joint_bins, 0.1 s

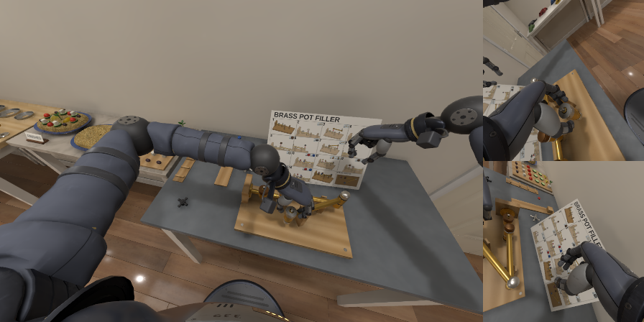R joints 62 64 -47 101 90 -74 -15, 540 -301 242, 0 0 -100, 70 71 0, 22, tips 15 29 124, 23 66 126, 7 65 125, -10 40 66, -22 39 60. L joints 85 19 -96 112 80 -48 4, 372 -102 142, -1 0 -100, 1 100 0, 41, tips 15 -19 124, 24 -75 125, 6 -75 125, -10 -40 66, -21 -39 60. Torso joints 759. Base. Camera 129 12 609, 67 11 -73, 16 -99 0

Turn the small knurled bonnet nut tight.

128 128 128 128 128 128 128 58 128 128 128 128 128 128 128 128 128 128 128 128 128 128 128 128 128 128 128 128 128 128 104 128 126 128 128 130 128 128 130 128 128 128 128 128 128 128 128 128 128 128
